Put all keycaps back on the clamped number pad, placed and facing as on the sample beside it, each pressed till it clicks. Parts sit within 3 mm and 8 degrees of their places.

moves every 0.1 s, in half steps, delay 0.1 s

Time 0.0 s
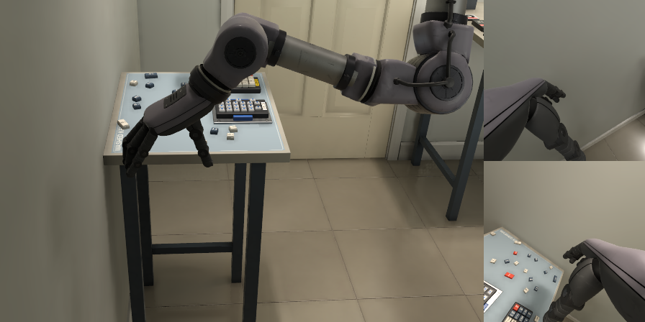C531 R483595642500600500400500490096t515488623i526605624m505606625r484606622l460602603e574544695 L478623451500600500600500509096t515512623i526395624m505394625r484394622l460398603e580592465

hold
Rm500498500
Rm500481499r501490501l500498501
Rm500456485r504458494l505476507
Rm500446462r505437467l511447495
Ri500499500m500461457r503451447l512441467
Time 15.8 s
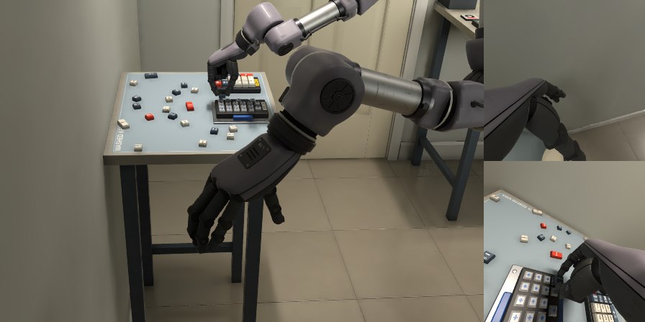C531 R493663611500600500403500525003t515533624i521558626m505545563r488543556l472540551e591587624 L505623411500600500594500535096t515512623i526395624m505394625r484394622l460398603e600592452

hold
R496506500500496500500t501509498i499491497
R494512501500494500500t501503499i500497499
R496510502t500499500i500501500
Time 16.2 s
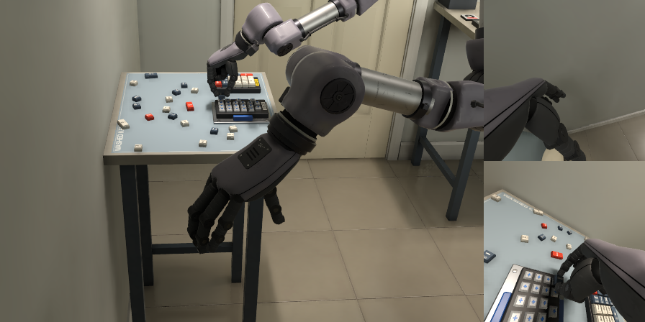C531 R493664611500600500403500523004t515532624i521558626m505545563r488543556l472540551e591587625 L505623411500600500594500535096t515512623i526395624m505394625r484394622l460398603e600592452

R500508500
hold
R500502500t500499500i500501500
Rt500497500i500503500
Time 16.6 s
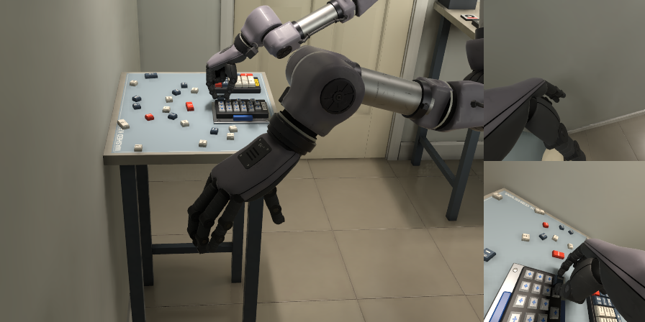C531 R493666611500600500403500523006t515531624i522560626m505545563r488543556l472540551e590587624 L505623411500600500594500535096t515512623i526395624m505394625r484394622l460398603e600592452

R501498502501500502500t501493500i501507500m500499503r500499503l500499502
R498488501503500505500t500489500i501509500m500500506r500498506l500499504
R492478502500500509500t500493500m500500506r500497507l500499504
R480482506495498516500t499498500m500500506r500498506l500499505
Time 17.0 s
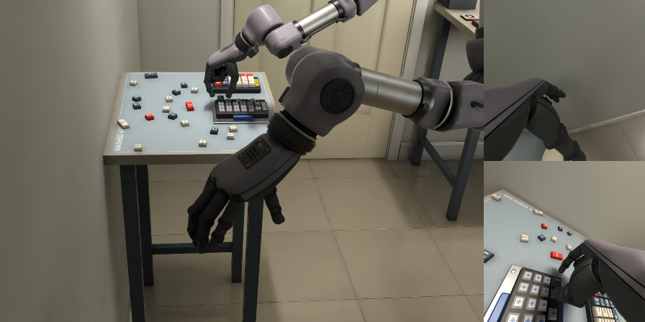C531 R492664612498600501403498523019t515522624i522568626m505544567r488541560l472539554e591587625 L505623411500600500594500535096t515512623i526395624m505394625r484394622l460398603e600592452

R472490512492498520500t500502500m500499505r500499504
R481502507494500514500l500499503
R494510501497500506500m500500502l500499502
R503514496r500500501
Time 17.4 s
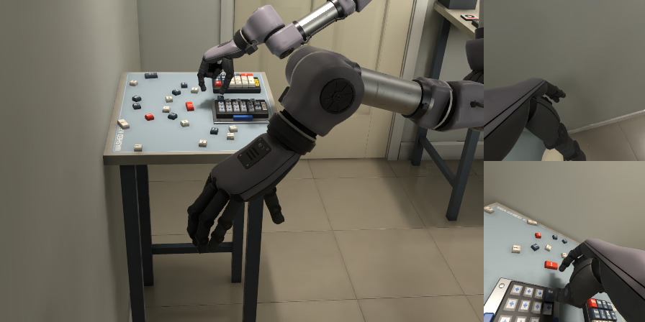C531 R487663613487599496403488522018t515523624i523570626m505543573r489540565l473538559e590585629 L505623411500600500594500535096t515512623i526395624m505394625r484394622l460398603e600592452

R504514498
R504516500
R506520499
Rt500499501
